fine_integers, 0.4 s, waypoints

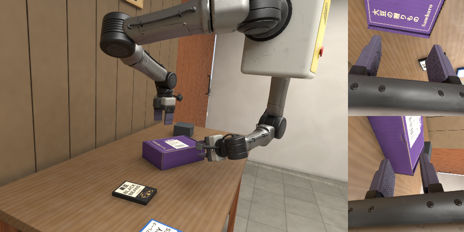R 245 19 115, 89 -29 -34, 32 -11 94, 40. L 433 47 203, 0 0 -100, -95 31 0, 70. Base. Camera -136 803 424, 55 -81 -21, -82 -57 8
24481,1861,11480,16278,11799,8273,4023,43314,4697,20291,-18418,25445,-20,6991,0,0,0

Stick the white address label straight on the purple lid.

done
